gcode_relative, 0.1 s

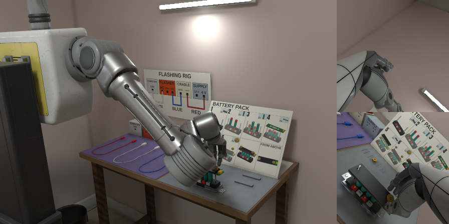R 470 -388 108, -1 -3 -100, 99 13 -1, 28, tips 15 29 134, 26 73 136, 7 72 135, -11 43 71. L 514 350 608, 81 -56 17, -47 -80 -36, 104, tips 9 10 133, 25 -112 135, 7 -113 135, -11 -113 131. Base. Camera -581 -919 662, 79 56 -27, 56 -82 -6

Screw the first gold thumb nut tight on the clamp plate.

T1 G91 G1 X0.0 Y0.3 Z-0.2 A-0.1 B-0.1 C10.7 S27.7
